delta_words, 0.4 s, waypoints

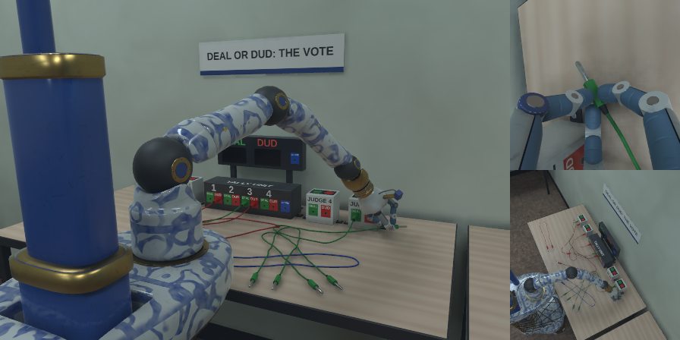R 407 451 1235, 59 77 22, -72 63 -28, 9, tips 0 -10 143, 13 4 144, -13 4 144. Base. Camera 489, 0 21 98, 100 2 0

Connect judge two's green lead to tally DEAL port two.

R right 55 down 4 near 92 tipaway 1 ccw 14 tipright 1 close 9t500500500i491498496m508498497 B500500500
